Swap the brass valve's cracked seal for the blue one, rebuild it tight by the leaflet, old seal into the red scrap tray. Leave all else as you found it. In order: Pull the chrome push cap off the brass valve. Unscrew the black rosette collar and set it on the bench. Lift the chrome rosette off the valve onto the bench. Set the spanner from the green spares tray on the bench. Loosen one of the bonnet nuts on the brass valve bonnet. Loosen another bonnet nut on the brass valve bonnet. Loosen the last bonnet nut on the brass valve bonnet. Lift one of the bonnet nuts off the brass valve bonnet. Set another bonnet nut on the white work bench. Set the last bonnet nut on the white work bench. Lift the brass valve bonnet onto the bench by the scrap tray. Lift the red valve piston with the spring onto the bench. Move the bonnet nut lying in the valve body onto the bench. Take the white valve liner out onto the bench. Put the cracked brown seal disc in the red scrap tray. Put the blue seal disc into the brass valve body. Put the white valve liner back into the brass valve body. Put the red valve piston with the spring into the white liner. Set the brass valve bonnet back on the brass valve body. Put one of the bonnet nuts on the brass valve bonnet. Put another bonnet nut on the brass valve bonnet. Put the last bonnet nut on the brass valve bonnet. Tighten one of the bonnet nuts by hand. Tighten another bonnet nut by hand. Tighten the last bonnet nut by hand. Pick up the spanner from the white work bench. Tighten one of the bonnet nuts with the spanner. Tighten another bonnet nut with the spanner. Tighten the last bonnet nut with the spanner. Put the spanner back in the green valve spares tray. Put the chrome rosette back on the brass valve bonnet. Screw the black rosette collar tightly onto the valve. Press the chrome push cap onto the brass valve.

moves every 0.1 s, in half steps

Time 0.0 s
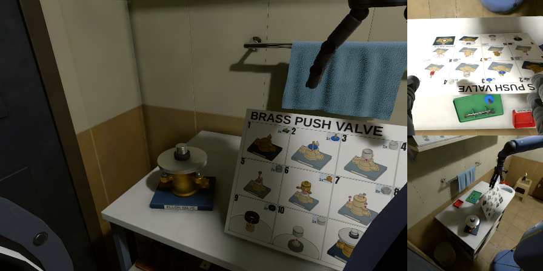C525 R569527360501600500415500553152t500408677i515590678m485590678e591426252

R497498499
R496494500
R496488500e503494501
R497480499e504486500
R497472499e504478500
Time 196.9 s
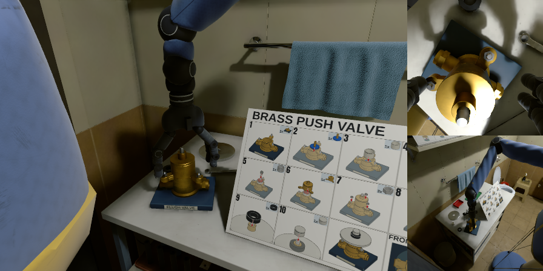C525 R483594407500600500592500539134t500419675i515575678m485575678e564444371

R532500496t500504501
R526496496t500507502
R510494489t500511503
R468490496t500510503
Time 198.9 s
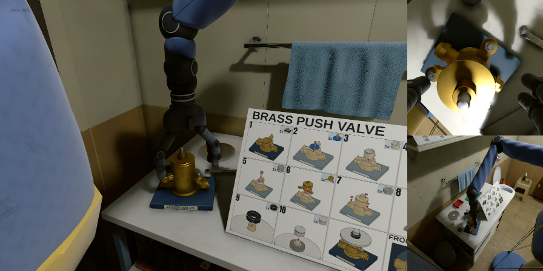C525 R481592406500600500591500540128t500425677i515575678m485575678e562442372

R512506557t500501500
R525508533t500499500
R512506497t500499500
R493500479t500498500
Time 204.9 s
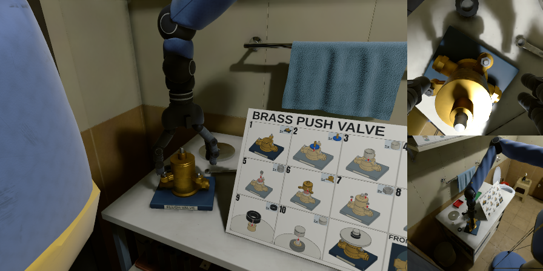C525 R482593409500600501593500537132t500420676i515575678m485575678e563443372

R526500471t500496499
R533498492
R528494495t500506502
R510494489t500510503
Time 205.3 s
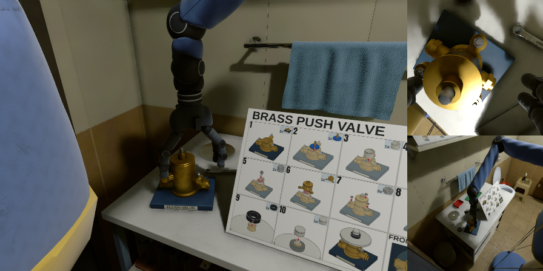C525 R488593405500600500592500540135t500417675i515575678m485575678e567442369

R470492495t500510503
R435488504t500506501
R442488506
R472494503t500501500
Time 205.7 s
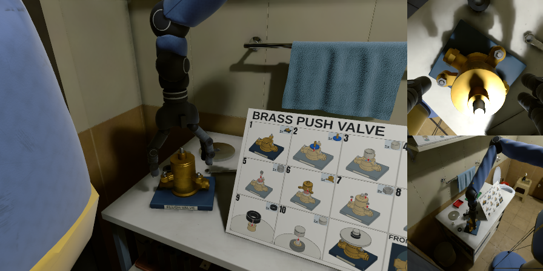C525 R478591406500600500592500540127t500426677i515575678m485575678e561442373

R493496498t500498500
hold
R500498498
hold
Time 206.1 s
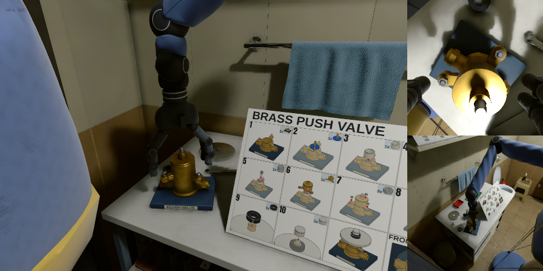C525 R479591406500600500592500540129t500424677i515575678m485575678e561442373

R499500504
R516504533
R534508555
R528508532
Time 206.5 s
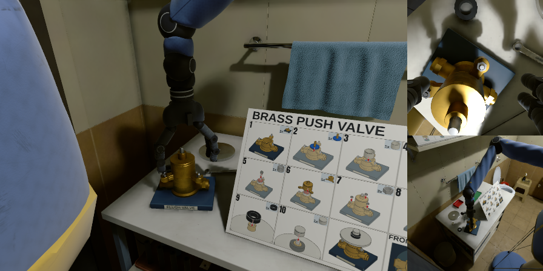C525 R483593413500600500592500540129t500423677i515575678m485575678e561443373

R509504496
R488500478
R482498469
R491498463t500498499
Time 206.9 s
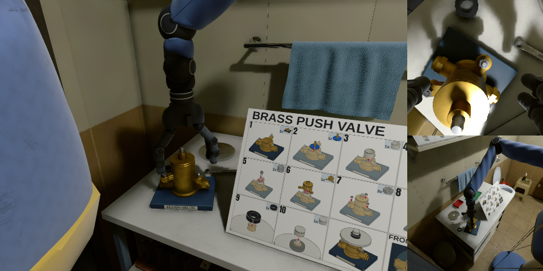C525 R482593410500600501592500538130t500422677i515575678m485575678e562444372

R509500463t500498499
R526500479t500502500
R532498496t500505501
R526496496t500508502e514488490
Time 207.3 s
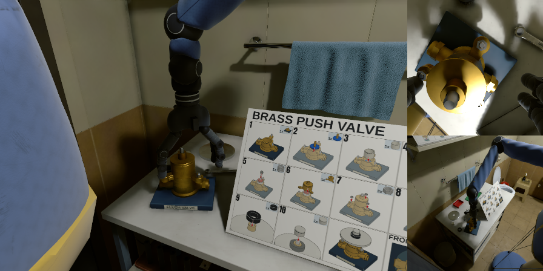C525 R487593406500600500592500540138t500415674i515575678m485575678e566443369

R508492492t500511503e509492494
R466488496t500510502e479502513
R434488508t500506501e454504530
R462494540
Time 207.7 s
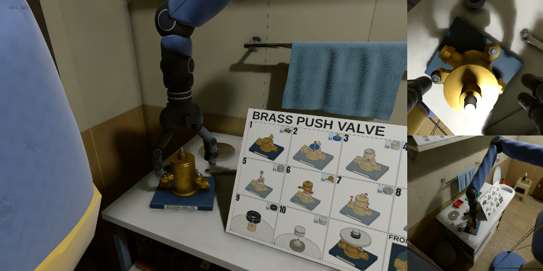C525 R480591407500600500591500541126t500427677i515575678m485575678e563442372

R512506559t500501501
R527508533t500498500
R512504497t500498500
R490500478t500497499
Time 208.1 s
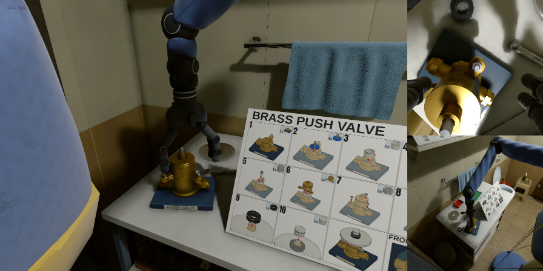C525 R484593413500600500592500539126t500426677i515575678m485575678e562443372

R482498469t500497499
R490498459t500494499
R506500455t500489498
R522502464t500486498
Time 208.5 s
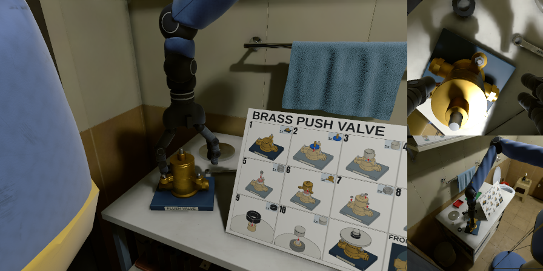C525 R483593409500600503594499535124t500429678i515575678m485575678e564443371

R529500474t500486497
R526496471t500489498
R510492467
R469488475t500495499
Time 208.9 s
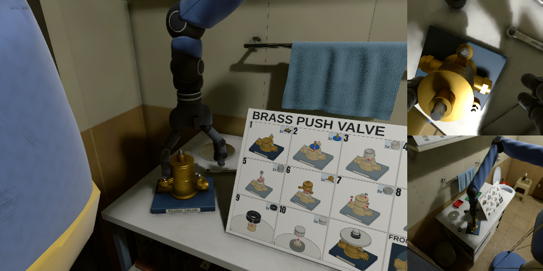C525 R487592407500600502594499534130t500423677i515575678m485575678e568443368

R436488491
R463498526e457498527
R512508557t500501500e484498510
R526508537t500505501e507502496
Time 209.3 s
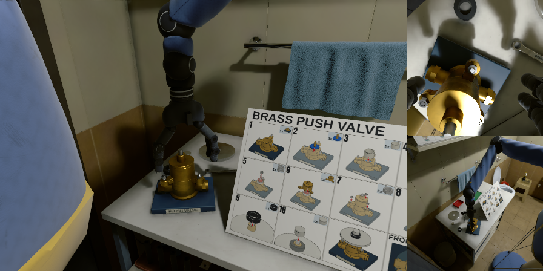C525 R483592413500600500592500539134t500418676i515575678m485575678e561442373

R510506498t500506501e511510493
R491498480e504506499
R481496474e497502503
R491494471e505502497
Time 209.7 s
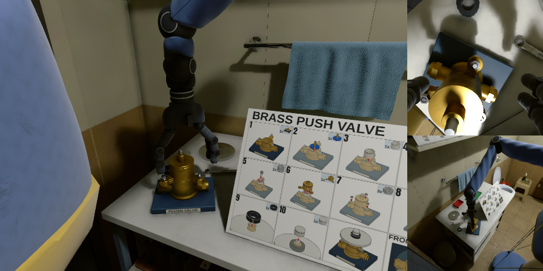C525 R482593409500600500592500540130t500423676i515575678m485575678e562442372

R506502468e516506490
R521498487e523500484
R530498497
R528498489t500504501
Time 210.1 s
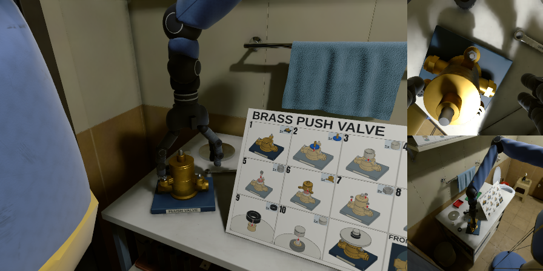C525 R486592407499600501592500538137t500416675i515575678m485575678e566443370

R516492480t500509502
R475494481t500509502
R443494493t500510503
R447496503t500506502
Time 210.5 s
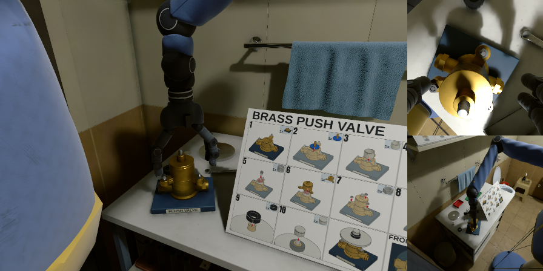C525 R480591405499600500592501539127t500426677i515575678m485575678e564442371

R470496503t500501501
Rt500497499
hold
hold
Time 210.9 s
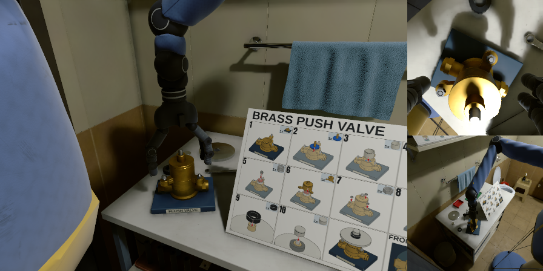C525 R478591406500600500592500540129t500424677i515575678m485575678e561442373

hold
R517506512t500499500
R535512524
R528510512
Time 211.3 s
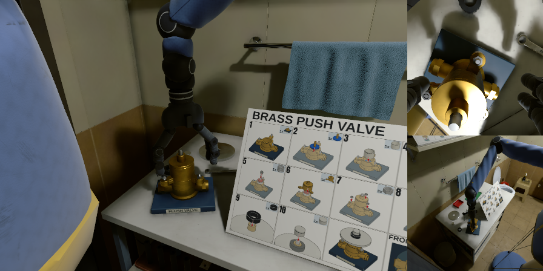C525 R483592409500600500592500540130t500423677i515575678m485575678e563443372

R508504490
R492500475
R485498471
R497498464
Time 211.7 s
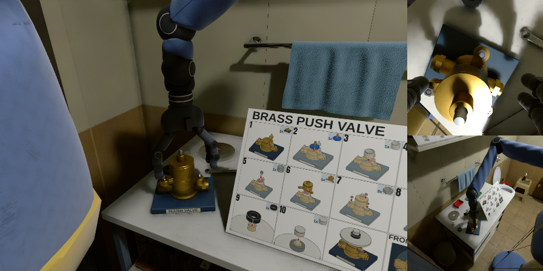C525 R482593404500600500592500539131t500421676i515575678m485575678e564444371

R514498466
R527498485
R530498503t500505501
R525494502t500508501
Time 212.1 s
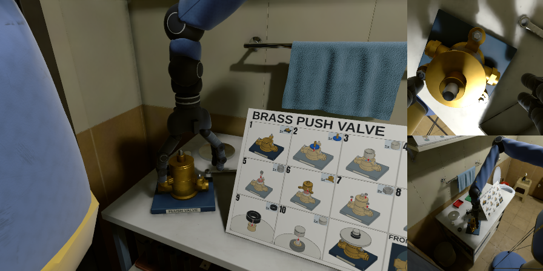C525 R487593401500600500591500541137t500415675i515575678m485575678e568443368

R511492495t500511502
R471490493t500510502
R435488495t500504501
R442488500t500499500
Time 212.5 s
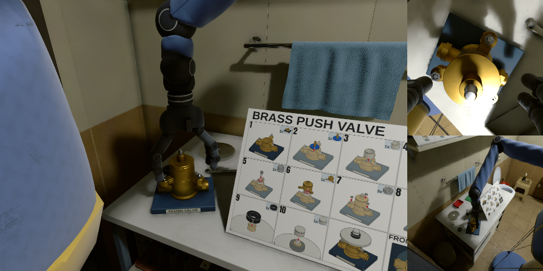C525 R480591400500600500591500541126t500427677i515575678m485575678e565443370

R471494501t500497500
Rt500497500
hold
hold
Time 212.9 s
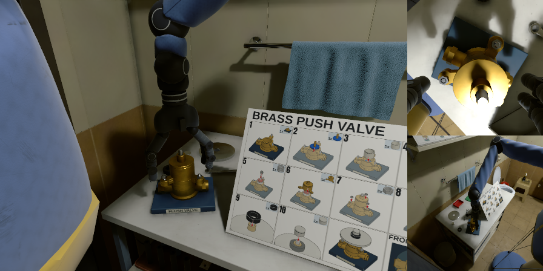C525 R479591400500600500592500540129t500424677i515575678m485575678e563443371

Rt500499500
R496496499500502500500
R496494501500512500500e498498500
R495492505500528500500
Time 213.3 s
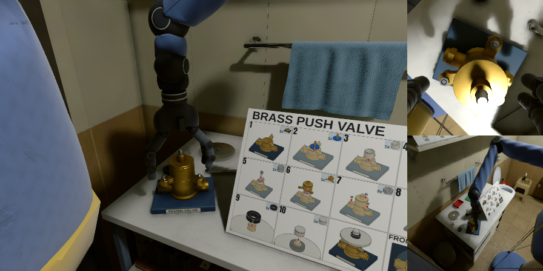C525 R479590401500600500594500534130t500423677i515575678m485575678e563442371

R495488512500552500500
R497486513500570498500
R497488511500580498500
R495492505500582500500
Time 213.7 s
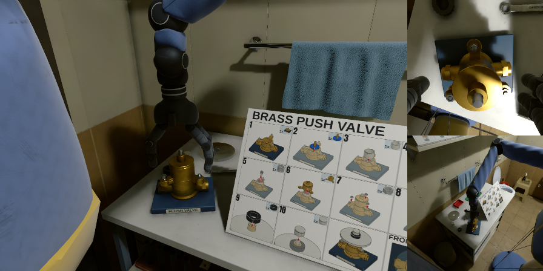C525 R479588403500600500598500480130t500423677i515575678m485575678e565446370

R497496503500582500500e513526493
R497496503501582498500
R498498500501582498500
R498500500500582500500
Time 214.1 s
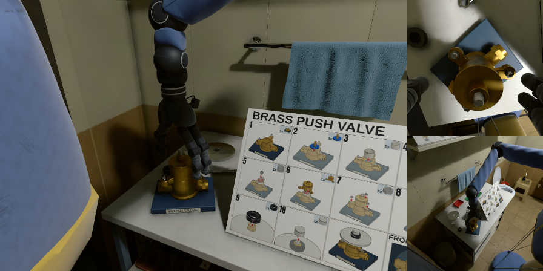C525 R479588404500600500568500426130t500423677i515575678m485575678e567452369

R500498500500582500500
R500498498500582498500e507524494
R500498500500582498500
R498498500500582498500
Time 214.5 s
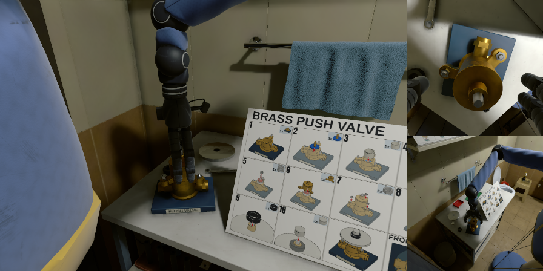C525 R479588404500600500511500401130t500423677i515575678m485575678e570457367

R500498498500582498500
R498498499502582500500e508522492
R500500498502582500500
R499498496500582498500e505516495
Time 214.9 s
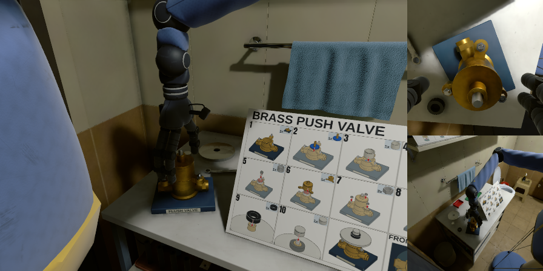C525 R480588404500600500450500413130t500423677i515575678m485575678e572463365

R499498496500584498500e499490502
R498498499500582500500e502490500
R498498499500582500500
R499498496500582500500
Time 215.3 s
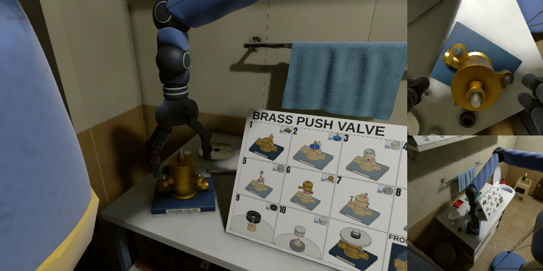C525 R480588404500600500408500460130t500423677i515575678m485575678e572463365

R501498496500582498500e502496500
R499500496500582498500e494480508
R497504497500582498500
R499512496500580500500
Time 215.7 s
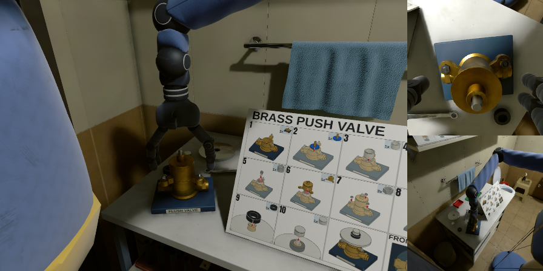C525 R480589403500600500402500522130t500423677i515575678m485575678e572463365

R501514496500564500500e508528490
R501512496500542500500
R497504497500520500500
hold
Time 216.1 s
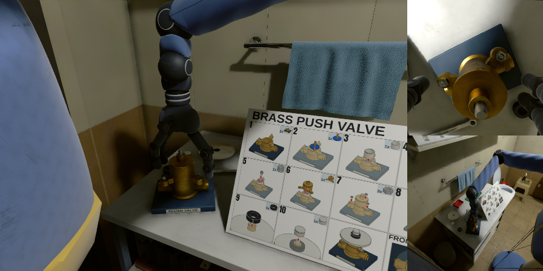C525 R480591402500600499412500548130t500423677i515575678m485575678e573468363

hold
R498498500502500500500
hold
hold
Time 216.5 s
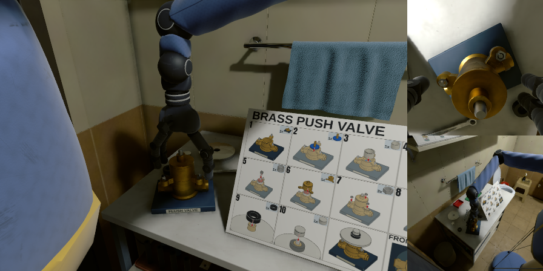C525 R481591403500600500412500548130t500423677i515575678m485575678e573468363

hold
hold
R458504496e464490527
R427512495e434480549
R449510502e456488531
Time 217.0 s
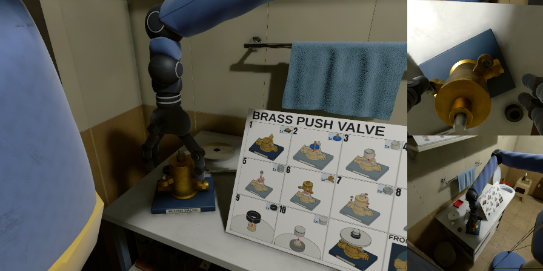C525 R473593402500600500412500548131t500422677i515575678m485575678e566465369

R492504508e495498503
R522502505t500501500
R534500504t500501500
R531500519
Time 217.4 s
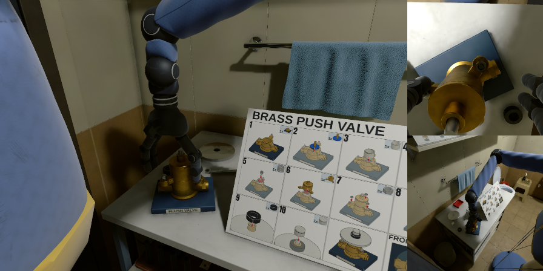C525 R474593402500600499413500549127t500426677i515575678m485575678e567464368

R521502534
R496502536t500502500
R478498526t500506501
R481494521t500509502
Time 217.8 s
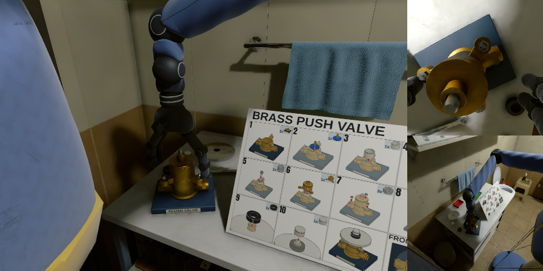C525 R476594409501600499412501548138t500415674i515575678m485575678e565464369

R497492513t500512503
R520488474t500510502
R531486441t500503501e548494468
R488496443t500495499e509500494
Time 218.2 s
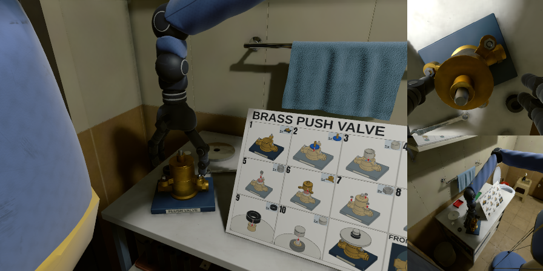C525 R479592406500600501411500546124t500429677i515575678m485575678e570463366

R439506472498504500500t500494499
R448510498
R486508512
R518502508
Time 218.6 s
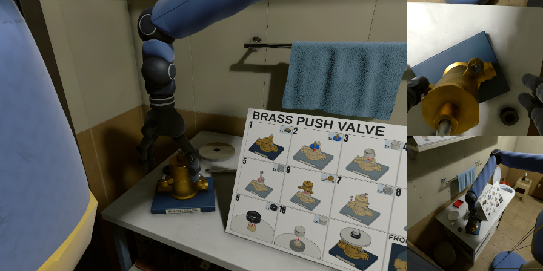C525 R471594403500600499412501548131t500422676i515575678m485575678e564465370

R532500506t500501501
R533500519
R525500533t500496500
R501502539
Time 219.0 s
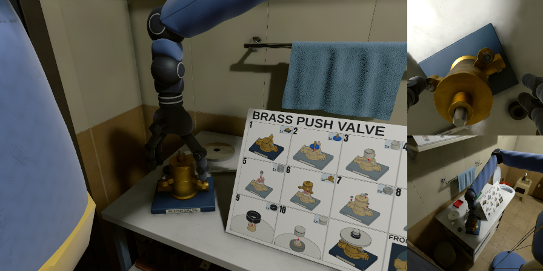C525 R477594405500600499414501550135t500418676i515575678m485575678e567464368

R479500530
R481494521t500508502
R497490511t500512503
R520488474t500510502e534488479
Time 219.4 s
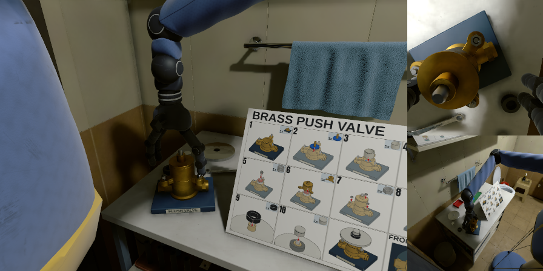C525 R475593411500600499412501548130t500422677i515575678m485575678e565464370

R531486441t500503500
R488496443t500495499
R439508470t500494499
R448510498
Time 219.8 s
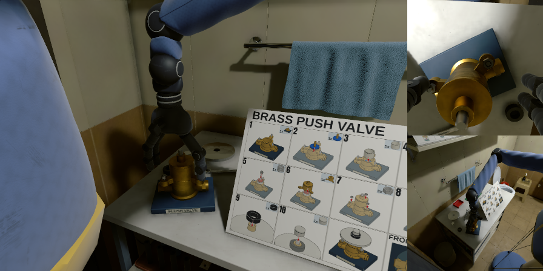C525 R473593402500600500412500547131t500422676i515575678m485575678e566464369

R486506512
R520502507
R534500506t500501500
R533500519
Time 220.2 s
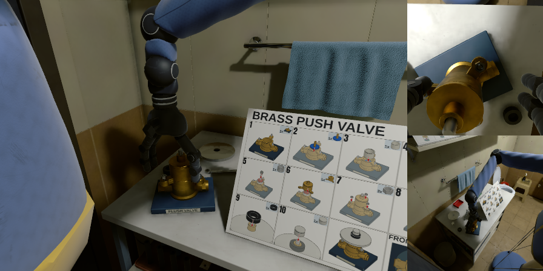C525 R473593402500600499413501550125t500427677i515575678m485575678e567465368

R527502535
R501500539t500501500e491494506
R478500528e482494513
R479494522t500508502
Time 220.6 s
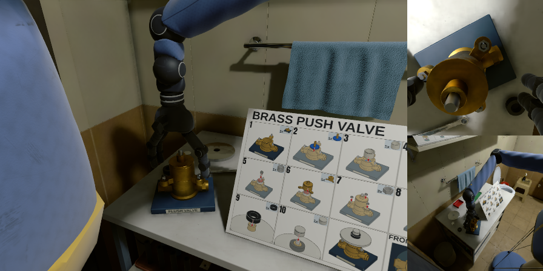C525 R476594409500600499413501548138t500415674i515575678m485575678e565464370

R495490514t500511503
R519486479t500510503
R536486446t500503501
R526490448t500495499
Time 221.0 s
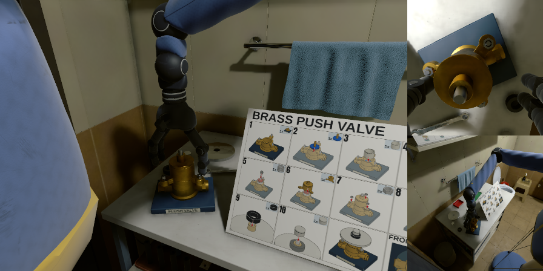C525 R479592406500600500411500547124t500429678i515575678m485575678e570462366

R508494473t500494499
hold
R496500501
hold
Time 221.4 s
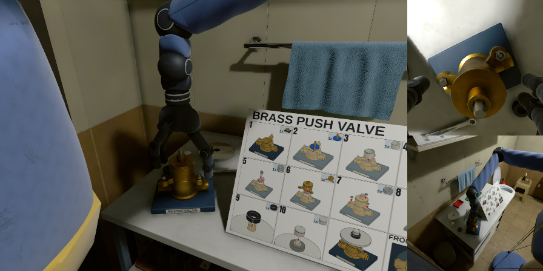C525 R480591403500600500412500548130t500423677i515575678m485575678e572463365

hold
hold
hold
hold
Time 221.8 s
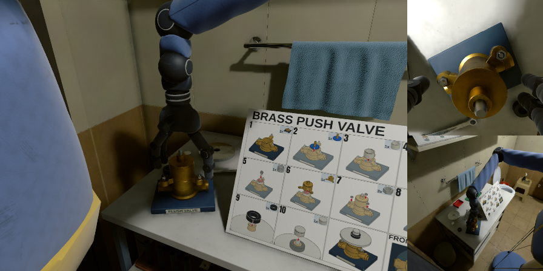C525 R481592403500600500412500548130t500423677i515575678m485575678e572463365

R500496498
hold
hold
hold
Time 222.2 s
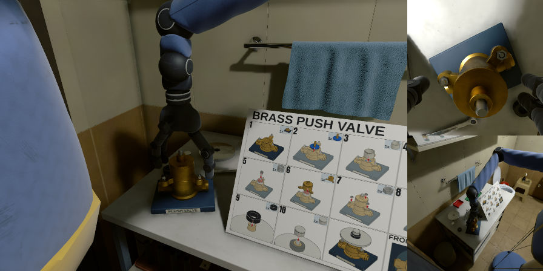C525 R481591403500600500412500548130t500423677i515575678m485575678e572462365

R458506496
R426512493e445516536
R446510499e461508526
R490502509t500502500e495502503
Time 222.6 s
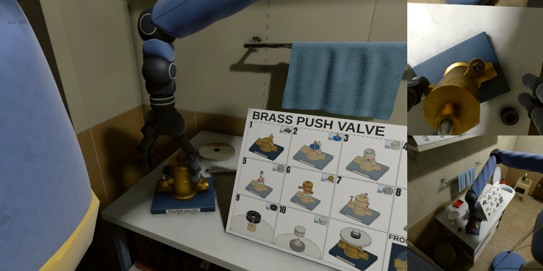C525 R471593402500600500412500548131t500422677i515575678m485575678e565464370

R520500505t500502500e519502487
R532498506
R531500519
R519500535
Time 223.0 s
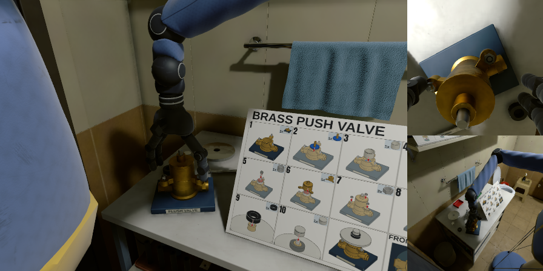C525 R477594404500600499413500549133t500420676i515575678m485575678e568464368

R492498533
R475496525t500505501
R481494521t500508502
R497492513t500511503
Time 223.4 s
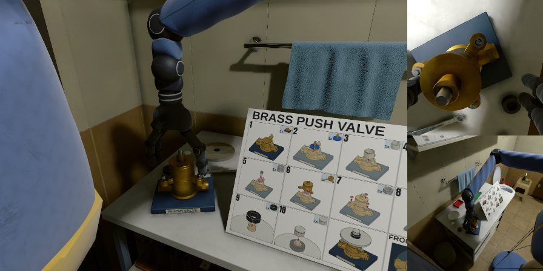C525 R475593410500600499412500547131t500421676i515575678m485575678e565464370

R521488476t500509502
R531486443t500503501
R489496447t500498500e509502494
R440508475t500497499
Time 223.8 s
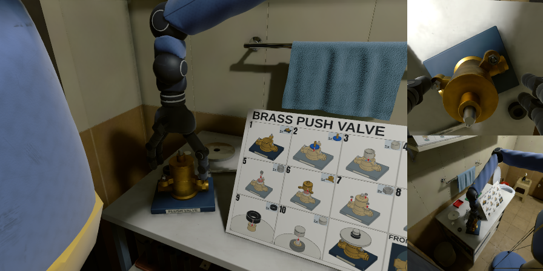C525 R476592402500600500412500547129t500424677i515575678m485575678e570463367

R449508500
R486506512
R520502505
R534498506
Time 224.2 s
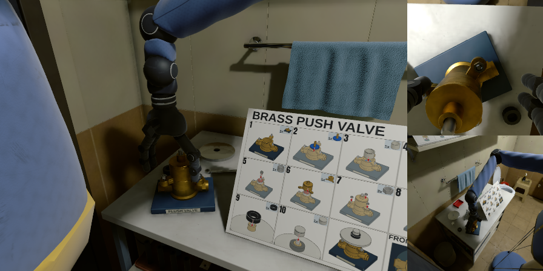C525 R473593402500600499413501549126t500427677i515575678m485575678e566465369

R533500519t500498500
R523500534t500495500
R496500536
R476498527t500504501
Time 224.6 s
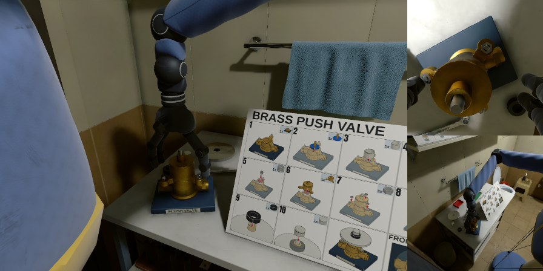C525 R477594408500600499413500549137t500416675i515575678m485575678e567465368

R481494521t500507502
R497490513t500511503
R520486474t500510502e532488480
R531486443t500503500e544488471
